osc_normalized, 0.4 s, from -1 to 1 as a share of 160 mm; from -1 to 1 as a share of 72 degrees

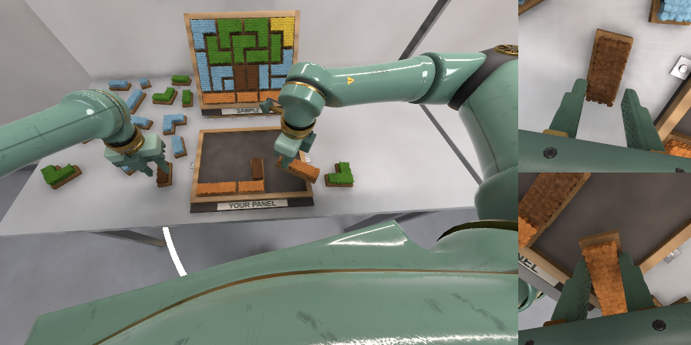R 385 -155 77, 0 -1 -100, 73 -68 1, 29. L 456 210 46, 0 1 -100, -1 -100 -1, 36. Base. Head -14 61. Camera 150 -16 477, 47 -11 -88, -24 -97 0

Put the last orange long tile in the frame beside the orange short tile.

[-0.206, 0.223, -0.043, 0.006, 0.001, 0.370, 1.00, 0.000, 0.000, 0.000, 0.000, 0.000, 0.000, 0.35, 0.000, 0.000, 0.000, 0.000, 0.000]
